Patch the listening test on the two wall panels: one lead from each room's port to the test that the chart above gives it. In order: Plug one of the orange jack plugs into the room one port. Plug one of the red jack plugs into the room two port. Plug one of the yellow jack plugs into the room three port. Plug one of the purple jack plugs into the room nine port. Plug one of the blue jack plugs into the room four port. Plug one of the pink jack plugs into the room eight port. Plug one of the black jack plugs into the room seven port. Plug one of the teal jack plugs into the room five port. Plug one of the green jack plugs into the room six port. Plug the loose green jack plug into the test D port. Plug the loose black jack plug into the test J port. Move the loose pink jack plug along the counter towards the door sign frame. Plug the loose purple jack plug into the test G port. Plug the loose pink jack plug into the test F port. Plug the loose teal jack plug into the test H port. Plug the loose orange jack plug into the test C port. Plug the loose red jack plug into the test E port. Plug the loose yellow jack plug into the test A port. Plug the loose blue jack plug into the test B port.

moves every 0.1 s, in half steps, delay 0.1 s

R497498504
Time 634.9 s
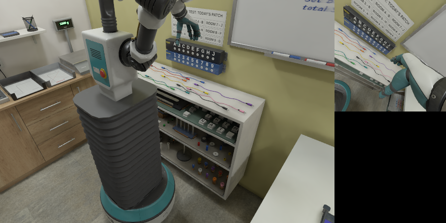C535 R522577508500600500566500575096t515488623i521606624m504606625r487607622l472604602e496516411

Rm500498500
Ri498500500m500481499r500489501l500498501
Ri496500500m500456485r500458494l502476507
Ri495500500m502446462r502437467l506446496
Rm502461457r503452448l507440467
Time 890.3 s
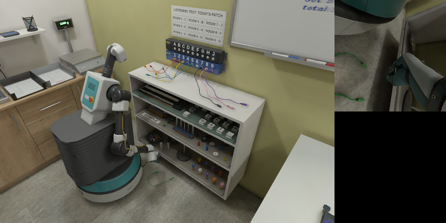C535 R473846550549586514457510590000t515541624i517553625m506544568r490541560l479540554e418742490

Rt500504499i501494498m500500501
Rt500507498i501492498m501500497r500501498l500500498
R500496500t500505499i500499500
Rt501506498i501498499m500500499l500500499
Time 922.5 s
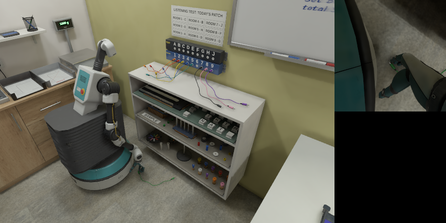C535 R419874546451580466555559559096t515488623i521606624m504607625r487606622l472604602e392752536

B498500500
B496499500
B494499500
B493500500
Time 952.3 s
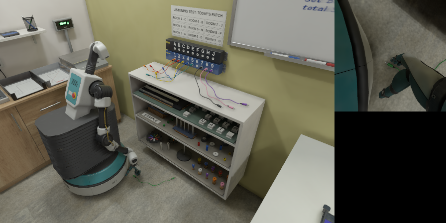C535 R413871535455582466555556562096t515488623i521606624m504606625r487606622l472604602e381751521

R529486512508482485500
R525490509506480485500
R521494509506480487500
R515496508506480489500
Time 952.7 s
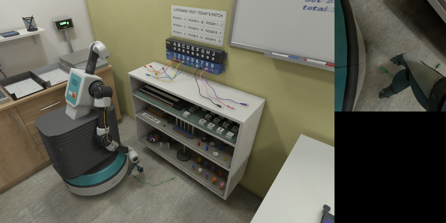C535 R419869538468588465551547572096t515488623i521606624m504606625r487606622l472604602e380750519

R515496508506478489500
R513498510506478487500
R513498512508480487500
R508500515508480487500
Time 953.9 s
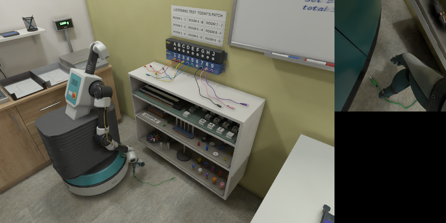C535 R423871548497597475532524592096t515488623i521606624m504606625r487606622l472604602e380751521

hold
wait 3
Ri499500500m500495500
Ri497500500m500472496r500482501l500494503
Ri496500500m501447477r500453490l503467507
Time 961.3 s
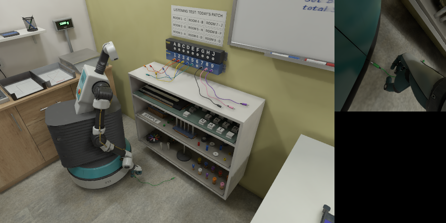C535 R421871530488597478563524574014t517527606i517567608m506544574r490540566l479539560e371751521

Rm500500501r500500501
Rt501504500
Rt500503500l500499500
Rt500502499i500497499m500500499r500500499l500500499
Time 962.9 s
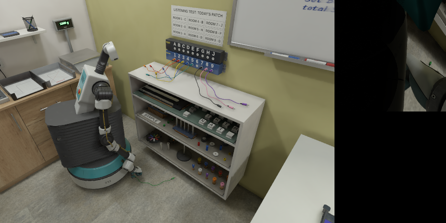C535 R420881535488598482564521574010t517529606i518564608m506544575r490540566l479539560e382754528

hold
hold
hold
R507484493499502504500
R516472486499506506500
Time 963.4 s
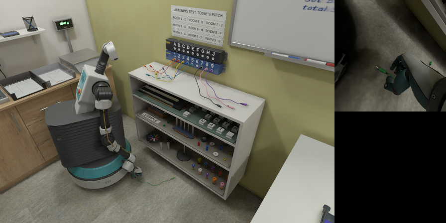C535 R420882535488598483564521574010t517529606i518564608m506544575r490540566l479539560e384755528

R520472485499514506500
R522478489501520506500
R519486493501522506500
R517488494501524506500
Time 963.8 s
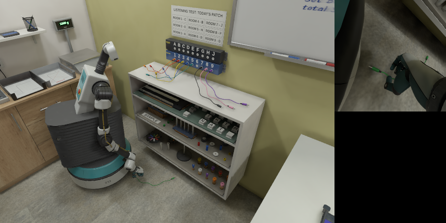C535 R424877532481597485571524566010t517529606i518564608m506544575r490540566l479539560e380754525

R513490496501524506500
R509492495501524506500
R509494495501524504500
R508494497502524502500
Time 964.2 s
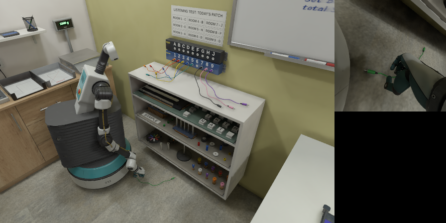C535 R427876531474596490580527553010t517529606i518564608m506544575r490540566l479539560e381754525

R508496499502524500500
R508498501500522498500
R506498501500518498500
R504496503500512498500
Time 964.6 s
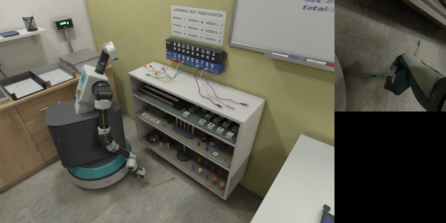C535 R429876531473596495588527539010t517529606i518564608m506544575r490540566l479539560e381754526

hold
R498496500500502500500
R498498500
hold
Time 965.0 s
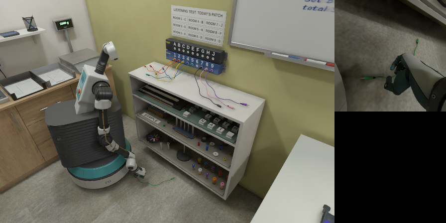C535 R429875532473596497590526535010t517529606i518564608m506544575r490540566l479539560e380754526

hold
hold
B496497507
R500496500 B489493520
B481488535
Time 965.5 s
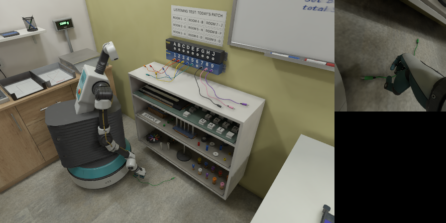C535 R429876532473596496590526536010t517529606i518564608m506544575r490540566l479539560e380754526

B474484547
B468480558
B464477565
B462475571
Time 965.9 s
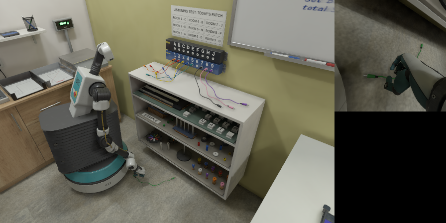C535 R427876533474596493584526547010t517529606i518564608m506544575r490540566l479539560e380754521

B461474572
B462475570
B465477566
B469480559
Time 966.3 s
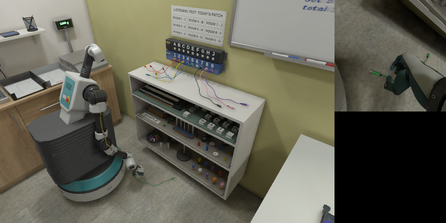C535 R424876535476596488572526565010t517529606i518564608m506544575r490540566l479539560e380754513

B474483549
B480487537
B487492524
hold
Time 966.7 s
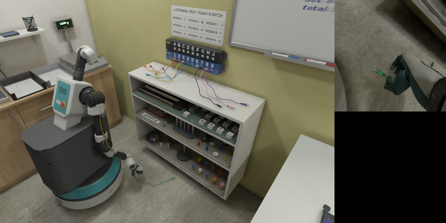C535 R422876537478596484561526575010t517529606i518564608m506544575r490540566l479539560e382754508

hold
hold
hold
hold
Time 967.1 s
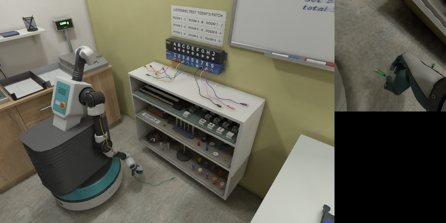C535 R421876537479596483560526576010t517529606i518564608m506544575r490540566l479539560e382754508

R503502492500502498500
R508510485501504496500
R509514481501506496500
R508518483501506496500
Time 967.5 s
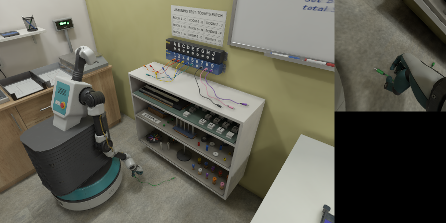C535 R422877535480597484561525575010t517529606i518564608m506544575r490540566l479539560e383754509

R503522490
R498522500501500496500
R491516509
R488512513501498496500
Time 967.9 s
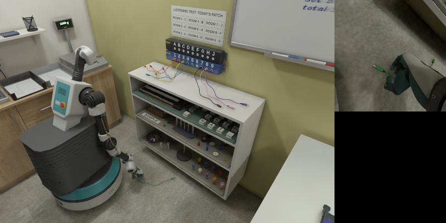C535 R423882533482597485564523573010t517529606i518564608m506544575r490540566l479539560e389755515

R486508514
R486502512498500498500
R486500512
R484500510
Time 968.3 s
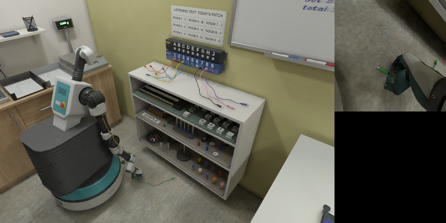C535 R420885536484598485564522574010t517529606i518564608m506544575r490540566l479539560e392755520

R488500511
R489498509
R495496505
R498496502
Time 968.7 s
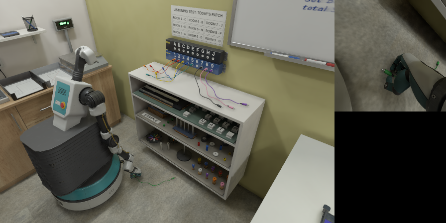C535 R418886538484597485564522574010t517529606i518564608m506544575r490540566l479539560e390756522

hold
hold
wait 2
R500496500
R500498500500500502500
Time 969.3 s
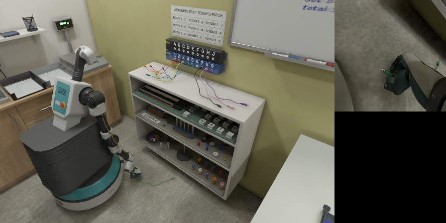C535 R417886538484597484564522574010t517529606i518564608m506544575r490540566l479539560e390756522

hold
hold
R498496498
hold
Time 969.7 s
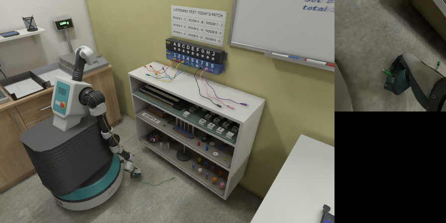C535 R417886538483597484564523573010t517529606i518564608m506544575r490540566l479539560e392756523

hold
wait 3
R500496500500500502500
hold
hold
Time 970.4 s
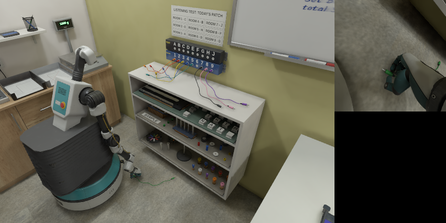C535 R417886538482597484564524573010t517529606i518564608m506544575r490540566l479539560e392756523

R500496500
hold
hold
hold
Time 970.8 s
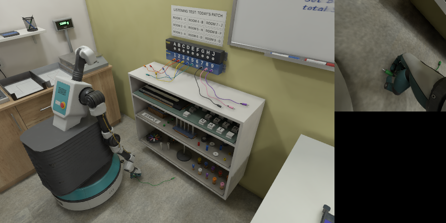C535 R417886538482597484563524573010t517529606i518564608m506544575r490540566l479539560e393756524

hold
R500496500498500500500
hold
hold
hold
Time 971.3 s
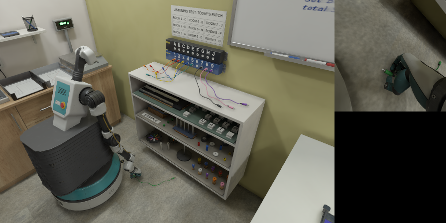C535 R418886538482597483563524573010t517529606i518564607m506544575r490540566l479539560e393756524

hold
R498496500498500502500
hold
R498496500498500502500
Ri499501501
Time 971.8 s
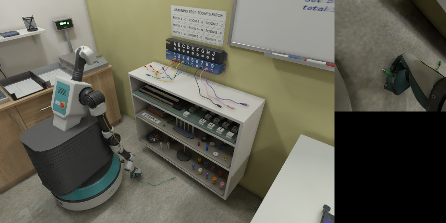C535 R418886538481597483563525573009t517529606i518564607m506544575r490540566l479539560e393756525

hold
hold
R498498500t500505500i500496501
R498498500498500502500
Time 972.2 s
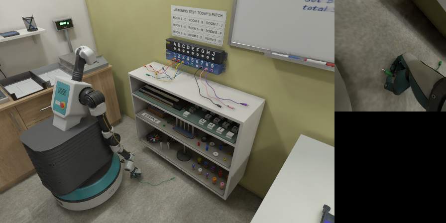C535 R418886538481597483563526573009t517529606i518564607m506544575r490540566l479539560e393756525

Ri501495500
R495498495497500504500t500502500i501495500
Ri501495500
Rt500502500i500495500
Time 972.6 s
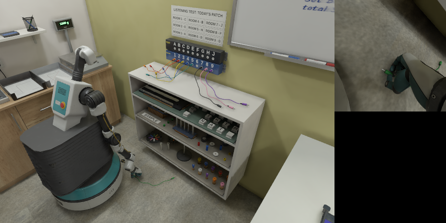C535 R418886538480596482563526573002t517534606i518559608m506544575r490540566l479539560e394756526

Rt500499500i499500500
Rt500501498i500498498m500500499l500500499
Rt501505497i501495497m500500497r500500497l500500497
Rt501507496i501493496
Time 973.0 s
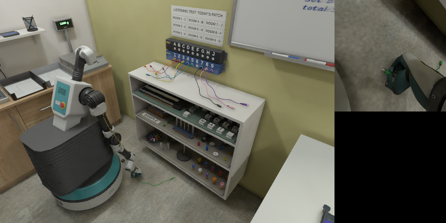C535 R418886538480596482563527573001t517534606i519557607m506544574r490540566l479539559e394756527

Rt501508496i502492496m500500497r500500497l501500497
R499494496t501511494i502490495m500500497r500500497e490502497
R501492494m500500497r500500497l500500498e482502487
R505488493500500498500t501513493i501488494m500500497r500500497l500500498
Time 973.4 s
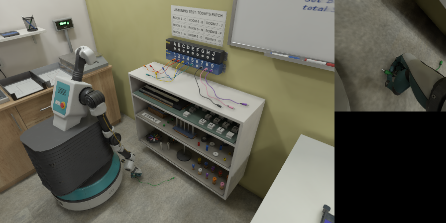C535 R418886538480596482563527573001t518534606i519556607m506544570r490540562l479540556e393756526

R511486491m500500497r500500497l500500498
R514486490i499488493m500500497l500501498
R514488490t504513493m500500497r500501498l500501498
R507492491
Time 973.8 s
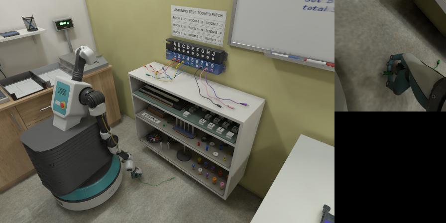C535 R420885536480596482563527573000t515535606i526555608m507544566r490540558l479540553e389756521

Rm500501498l500501499
Rm500501498r499501499l500501499
hold
hold
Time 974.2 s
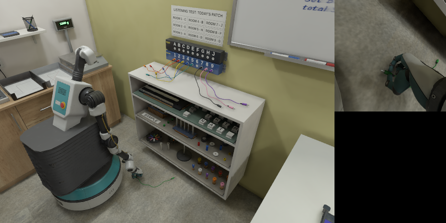C535 R421884535480596482563527573001t517535606i522556609m507545563r490541557l478541551e390756520

Rt503513493i500488491r500502499
hold
R500494502
R499494504i502489493
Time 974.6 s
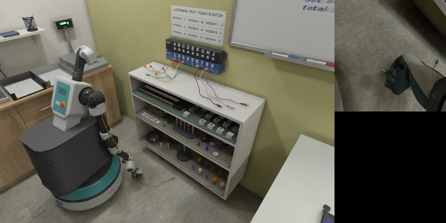C535 R421884535480596482563527573001t519534607i519556608m507545563r490543556l478542551e390756520

hold
hold
Rt500508496i498494497
Ri497495498
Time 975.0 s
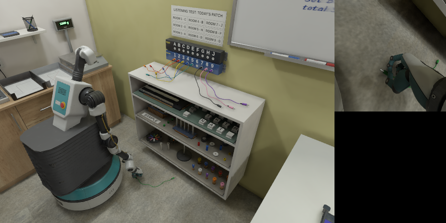C535 R421884535480596482563527573000t519540604i524550605m507545563r490543556l478542551e389756520

Rt499501503i497501503m500499512r500497510l501497509
Rt500492502i498510502m500499508r500498507l501498506
R500492498t500490501i498512501r500499505l500499504
R500490498t500492500m500500502r500500502l500500502
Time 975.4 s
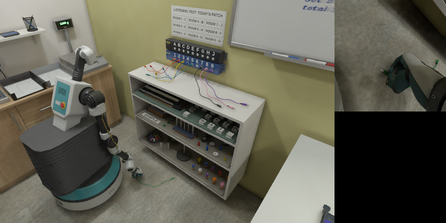C535 R421884535480596482563527573000t518536606i519557607m507544571r490541563l479539557e389756520

Rr500500502
R500494500m500500502r500500502
Rm500500502
Rr500500501
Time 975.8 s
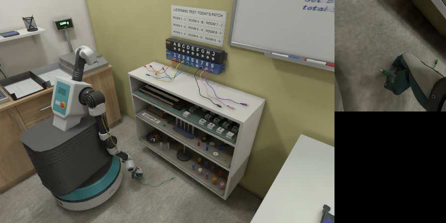C535 R421883535480596482563527573007t517531606i518563608m507543573r490540565l479539559e388756519

hold
hold
B501496500
B502486500
B503476500
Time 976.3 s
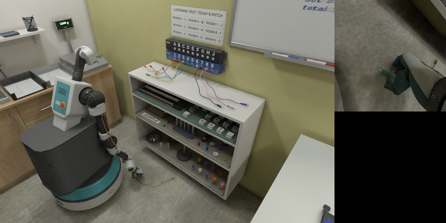C535 R422883535481596482563527573007t517531606i518563608m507543574r490540566l479539559e388756518

B503475500
R500498500 B501486500
hold
hold
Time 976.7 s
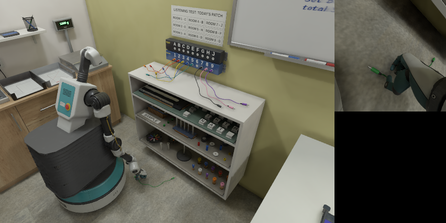C535 R430884531480596482563527573007t517531606i518563608m507543574r490540566l479539559e396756515

hold
hold
hold
hold
